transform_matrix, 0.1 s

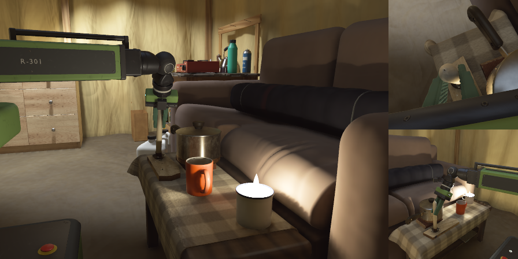R 575 319 155, 2 51 -86, 99 -13 -6, 21. Camera 369 -776 359, 29 93 -20, 95 -30 0
matrix: 0.144 0.989 0.019 0.575 0.849 -0.133 0.511 0.319 0.508 -0.057 -0.860 0.155; gripper: 0.021

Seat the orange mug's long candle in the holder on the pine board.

matrix: 0.119 0.991 0.061 0.569 0.855 -0.133 0.501 0.320 0.505 -0.008 -0.863 0.154; gripper: 0.000
